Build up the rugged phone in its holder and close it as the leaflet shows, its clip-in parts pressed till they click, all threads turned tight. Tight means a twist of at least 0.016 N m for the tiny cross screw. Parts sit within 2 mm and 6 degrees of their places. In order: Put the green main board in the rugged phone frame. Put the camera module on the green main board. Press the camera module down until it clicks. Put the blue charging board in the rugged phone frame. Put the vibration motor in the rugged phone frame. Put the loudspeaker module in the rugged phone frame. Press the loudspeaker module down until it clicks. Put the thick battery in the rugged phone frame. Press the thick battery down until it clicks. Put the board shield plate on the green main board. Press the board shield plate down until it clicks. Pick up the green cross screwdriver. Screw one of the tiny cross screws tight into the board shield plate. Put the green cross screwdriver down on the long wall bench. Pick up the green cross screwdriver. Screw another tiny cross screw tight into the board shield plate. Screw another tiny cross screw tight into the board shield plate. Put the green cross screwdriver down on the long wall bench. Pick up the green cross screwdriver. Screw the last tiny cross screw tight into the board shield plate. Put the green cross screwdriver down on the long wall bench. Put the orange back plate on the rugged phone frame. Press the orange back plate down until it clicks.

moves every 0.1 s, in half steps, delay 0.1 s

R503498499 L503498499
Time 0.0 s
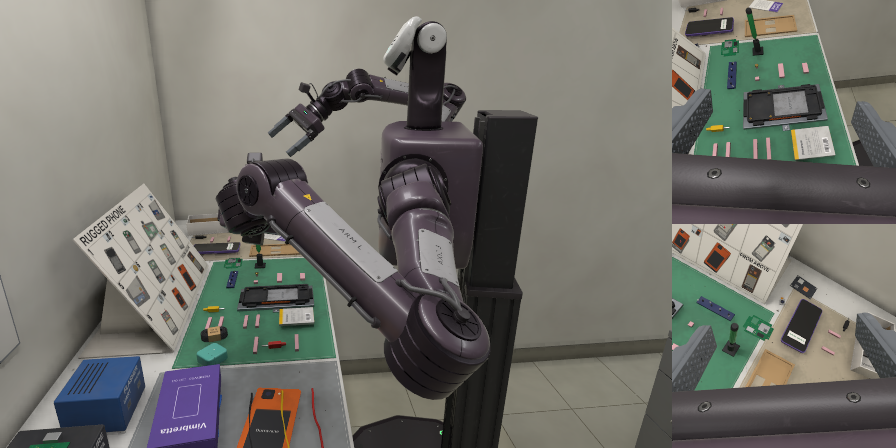C520 R458556567425560474447467578110e586528596 L465576450497545589599513497110e528575352

R503496499 L503496499
R502488501e497490501 L502488501e500488500
R502478501e499478502 L502478501e500476500
R503470499e499468502 L503470499e500466500
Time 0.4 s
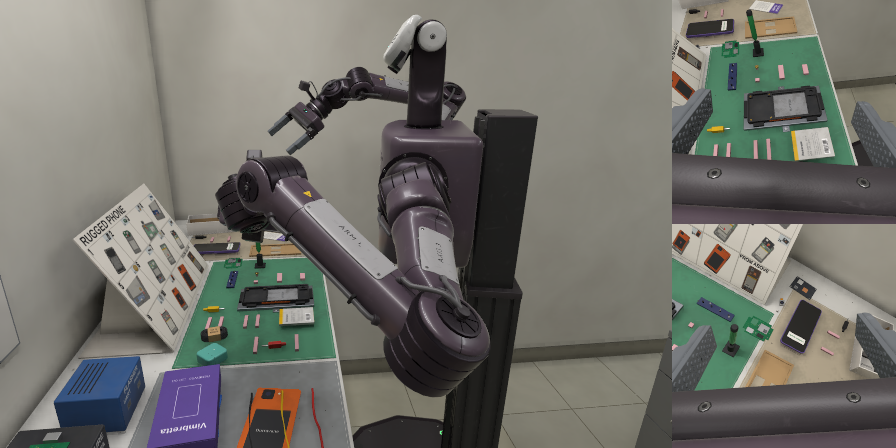C520 R458553567425560474447467578110e586526596 L465573450497545589599513497110e528573352

R503460499e500462500 L503460499e500460500
R503452499e497460501 L502452501e496458499
R502454501e497460501 L502454501e496458500
R502456501e497460501 L503456499e498458499
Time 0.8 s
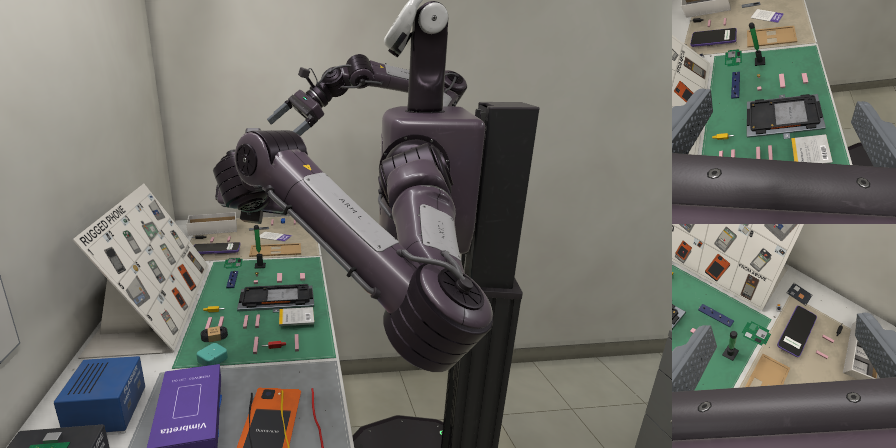C520 R458544567425560474447467578110e585517596 L465563450497545589599513497110e528564352

R503460499e500462500 L503460499e500460500
R504462500e499464502 L503462499e500462500
R504460501e499460502 L502460501e500460500
R502456501e497458501 L502458501e500458500
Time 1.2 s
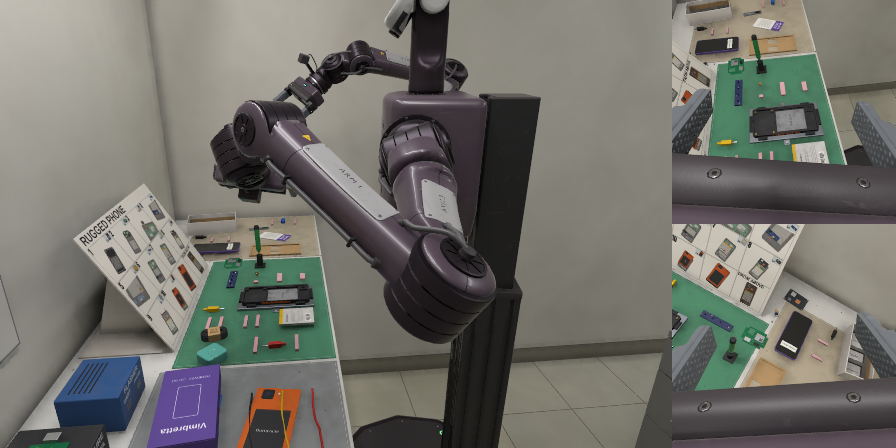C520 R458535567425560474447467578110e586508596 L465554450497545589599513497110e528555352

R503460499e497460501 L503460499e500460500
R503460499e497460501 L503460499e500460500
R503460499e500460500 L502460501e500458500
R502458501e498460499 L502460501e500458500
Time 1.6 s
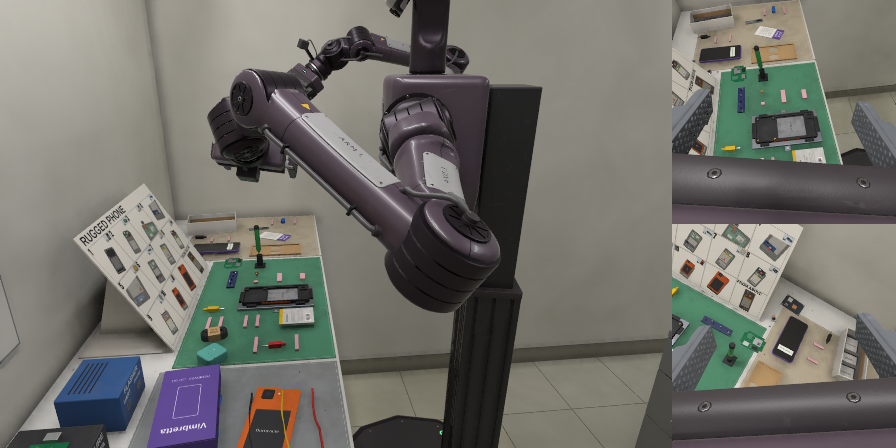C520 R458527567425560474447467578110e585502596 L465546450497545589599513497110e528549352

R502462501e497462501 L504462500e500462500
R503464499e499464502 L503464499e500462500
R503464499e499464502 L503462499e500462500
R504462501e499462502 L503462499e500462500
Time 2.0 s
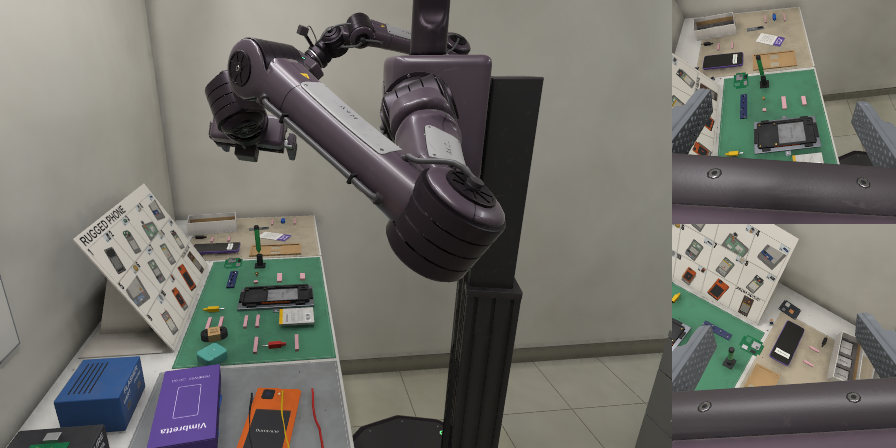C520 R458517567425560474447467578110e585491596 L465537450497545589599513497110e528538352

R504460501e499460502 L502460501e500458500
R503456499e497458501 L502458501e498456499
R503458499e497458501 L504458500e498458499
R503460499e498458499 L503458499e500458500
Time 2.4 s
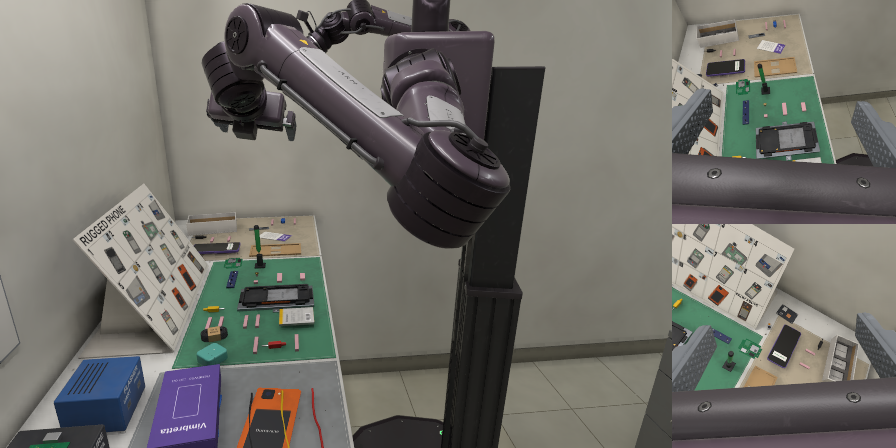C520 R458509567425560474447467578110e585484596 L465529450497545589599513497110e528531352

R503464499e500460500 L503464499e500460500
R503472499e499464502 L503472499e504464501
R503480499e499476502 L502482501e502474501
Re499490502 Le500488500
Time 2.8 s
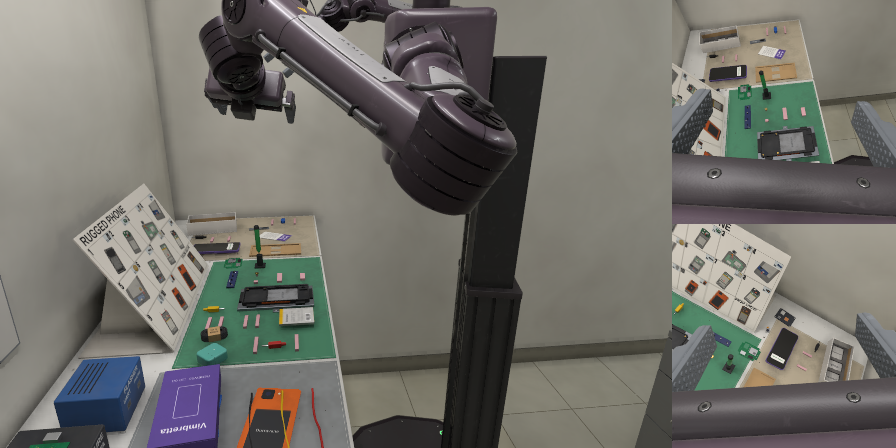C520 R458502567425560474447467578110e586474596 L465522450497545589599513497110e528521352

R504498501
hold
hold
hold
R496520492501500498500
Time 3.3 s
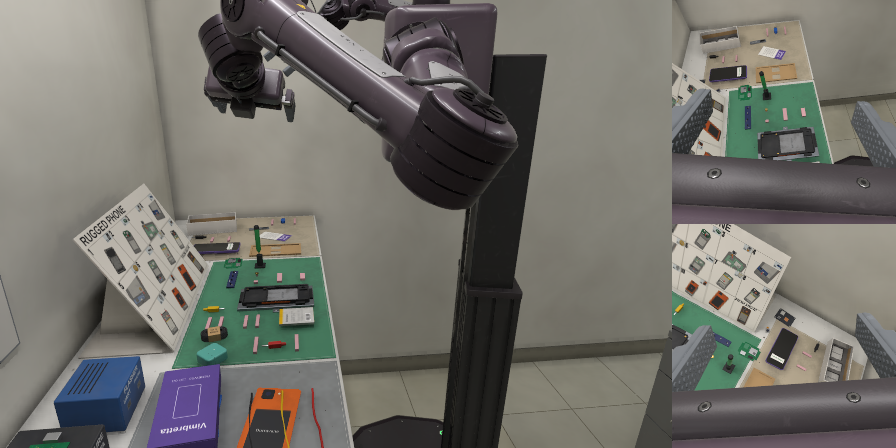C520 R458502567425560474447467578110e586474596 L465522450497545589599513497110e528521352

R489546483500502496500
R483570477500504494500
R478588475500504494495
R476598472499504491500
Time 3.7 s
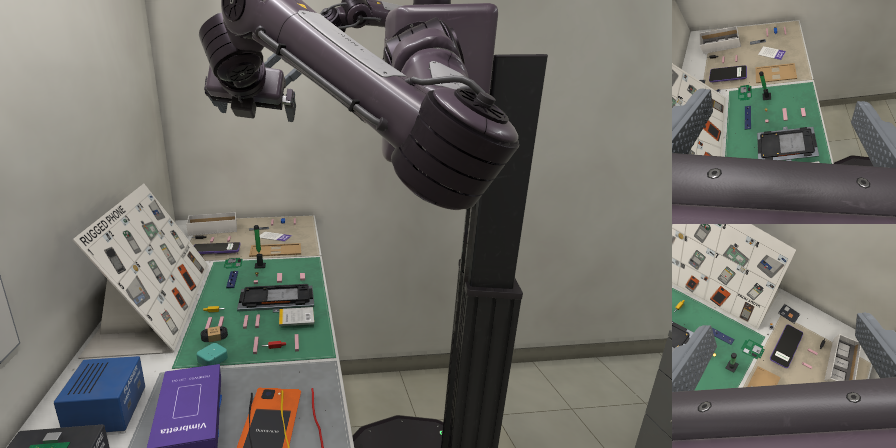C520 R456512564426563476447469579110e581474598 L465522450497545589599513497110e528521352

R476598474500504489486
R477598476500506489500 L504498500
R476596478500506489479
R481580489500508489500
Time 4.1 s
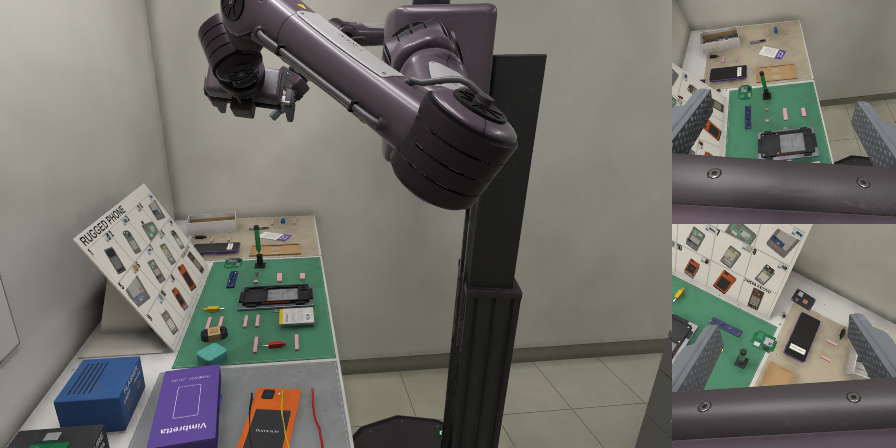C520 R449534558430568478448473581096e565482607 L465522450497545589599513497110e528521352

R488564498499508491500e439660514
R491558496501506492500e448626496
R487564489502504490489e444602485
R481582487500508483500e436594478
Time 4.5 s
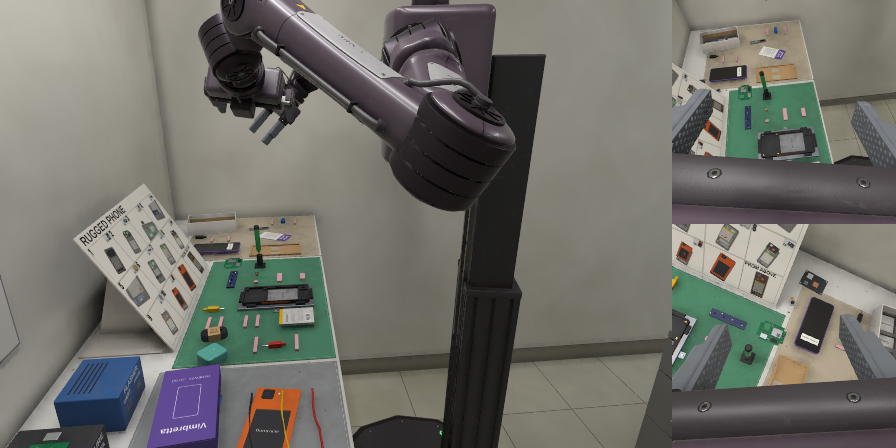C520 R445550556435573481450477584085e551511610 L465522450497545589599513497110e528522352

R474598488499512480488e433588468
R471602491500514478500e434576465
R472604494501514475488
R474600495501516475500e435544463
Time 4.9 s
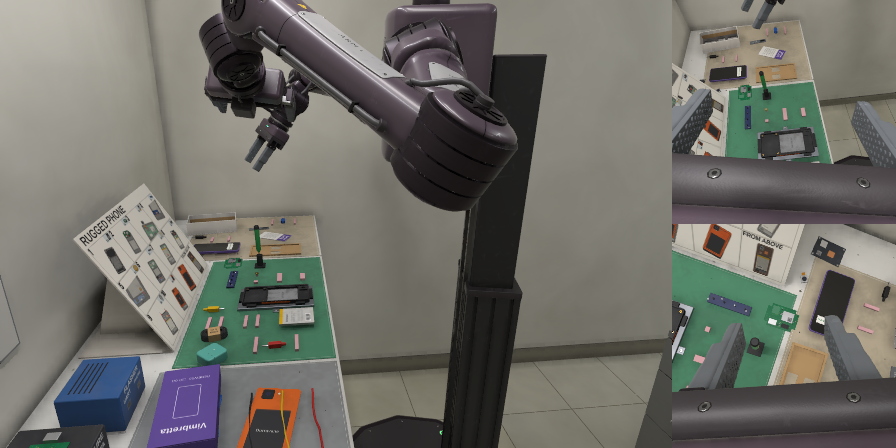C520 R438574554447583486455486588055e534533602 L465522450497545589599513497110e528522352

R475600497500518472493e434528465
R474600501500518470500e429520461
R473598503502518471500e424514457
R473596505502520471500e423514448
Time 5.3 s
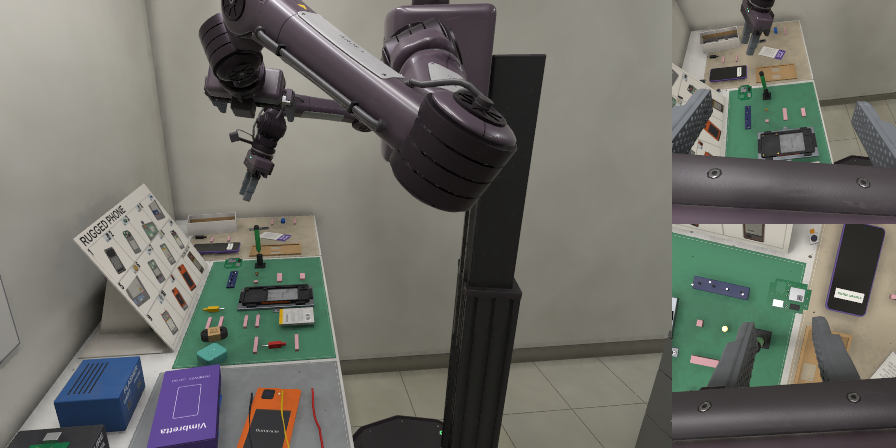C520 R432595553463592491463494593043e522538596 L465522450497545589599513497110e529522352

R471592508502520471500
R471588508502520471500
R473582509503518474500
R478570509504514478500
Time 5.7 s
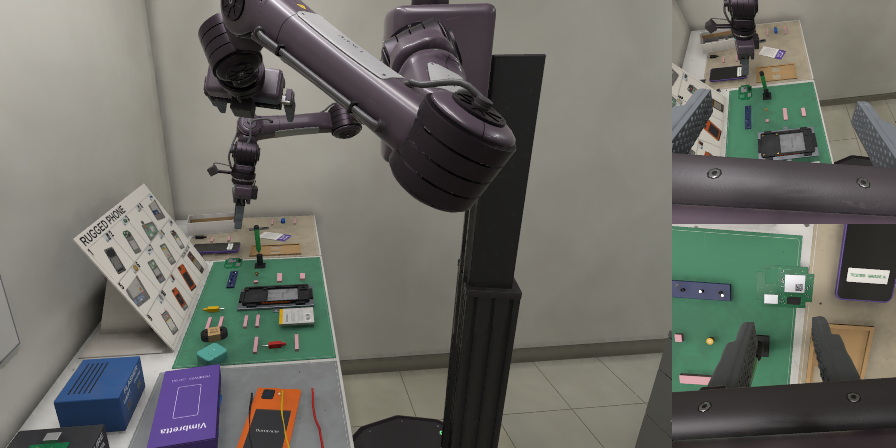C520 R425618555487599497478500598043e501541578 L465522450497545589599513497110e529522352

R481562510504512482500
R488554508502508488500
R496546505
R500532504501502498500
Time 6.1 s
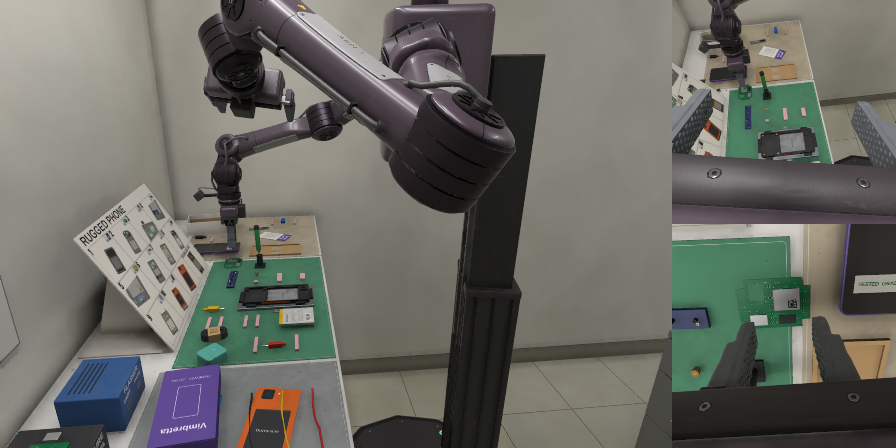C520 R421632556500600500485500599043e491539564 L465522450497545589599513497110e529522352

R503512503
hold
hold
hold
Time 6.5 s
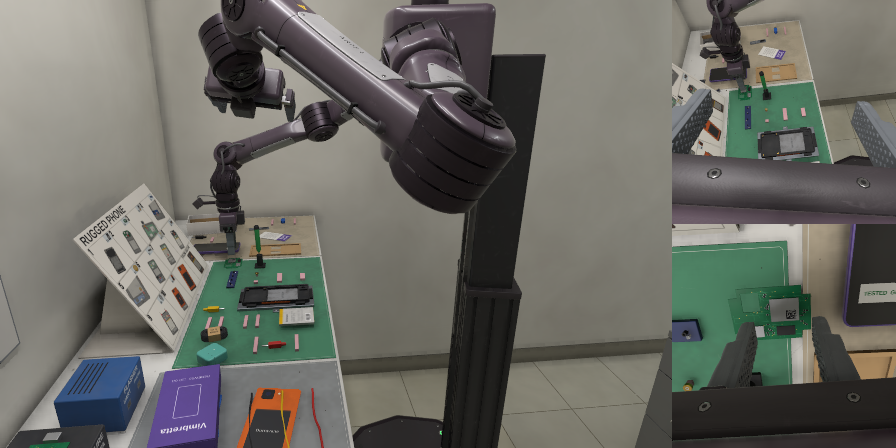C520 R420635556500600500486500599043e490539562 L465522450497545589599513497110e529522352

hold
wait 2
R506496500
hold
hold
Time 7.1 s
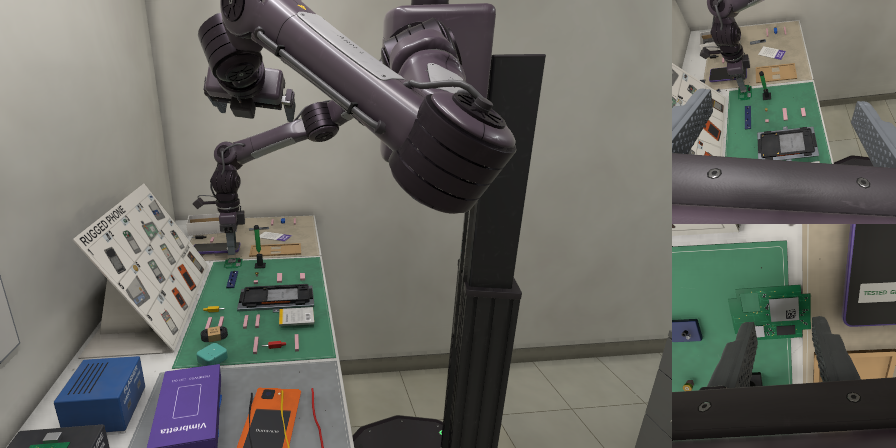C520 R421635556500600500486500599043e490539563 L465522450497545589599513497110e529522352

hold
R500520500499502502493
R497540501499502502490
R499540502
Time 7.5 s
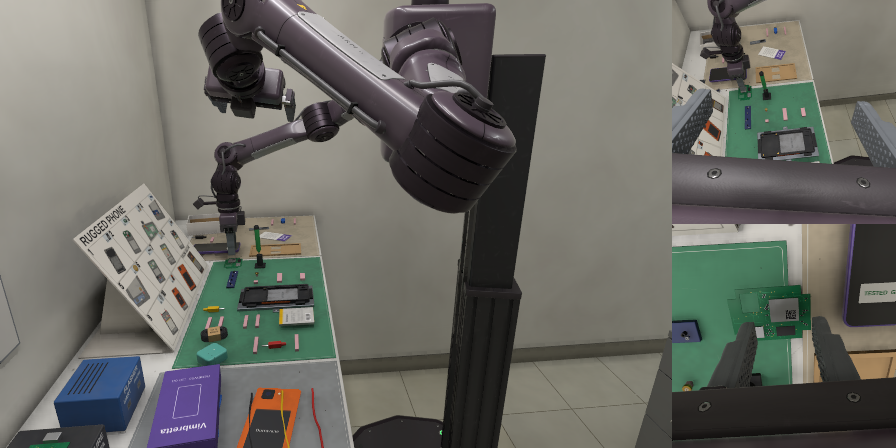C520 R420637556500600500487500599043e490539561 L465522450497545589599513497110e529522352

R500526500
R504514500
hold
hold
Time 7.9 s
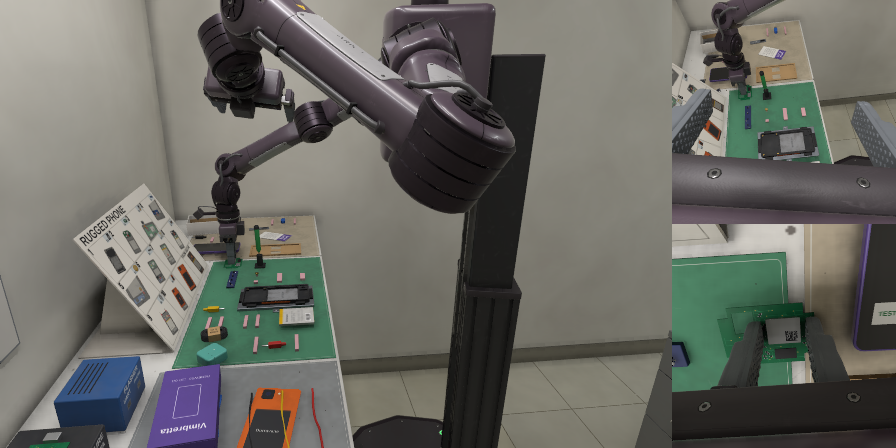C520 R419644556500600500487500599033e485538551 L465522449497545589599513497110e529522352

hold
hold
hold
R508500501500502500497
hold
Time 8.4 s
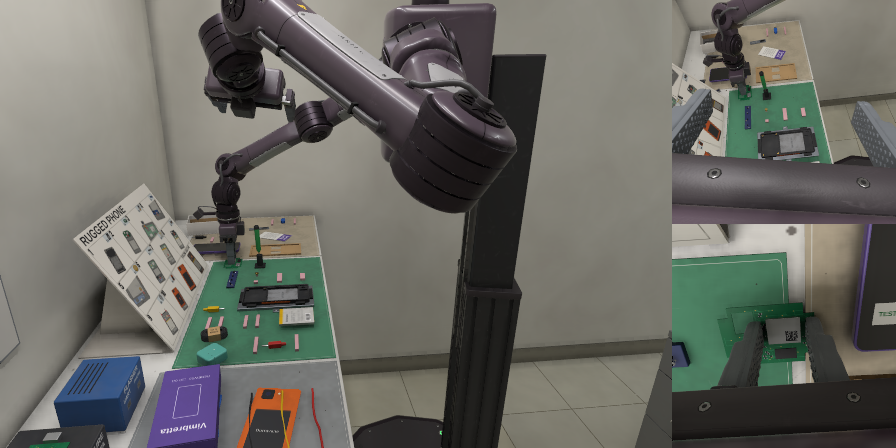C520 R419644556500600500487500599033e485538551 L465522450497545589599513497110e529522352

hold
R507500503499500502497
hold
R506500502500500500497
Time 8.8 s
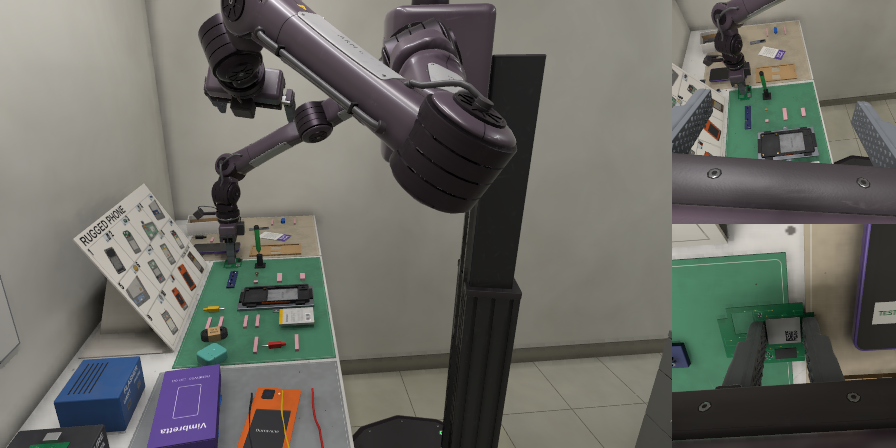C520 R419644556499600500487500599028e486538553 L465522450497545589599513497110e529522352

R506500500
R506500500500500500497
hold
hold
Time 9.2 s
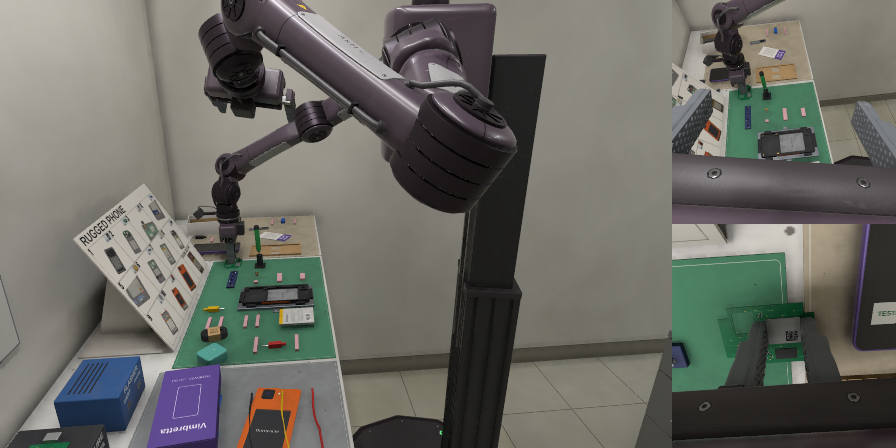C520 R419644556500600500487500599025e485538551 L465522450497545589599513497110e529522352

L503498503
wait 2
R501480498501500503500e506498524
R506468496499500502500e510496547
R518462487
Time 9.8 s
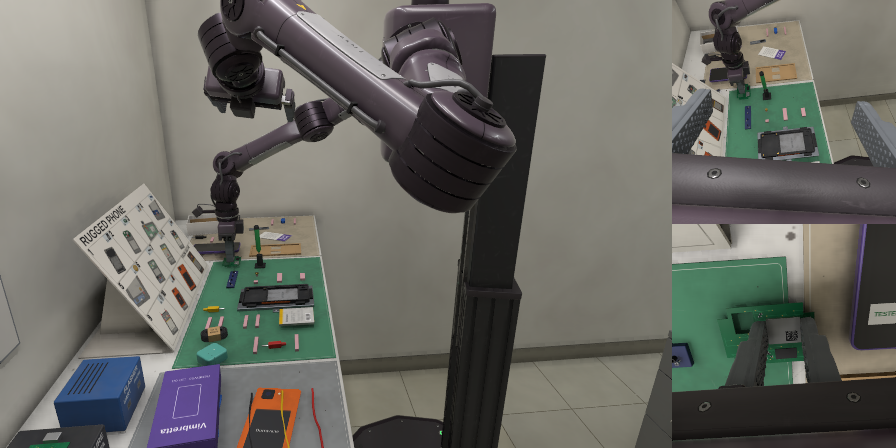C520 R419640556499600500487500599025e487537557 L465522450497545589599513497110e529522352

R521452467
R523442445500502500500
R527448427
R533458416499500502500
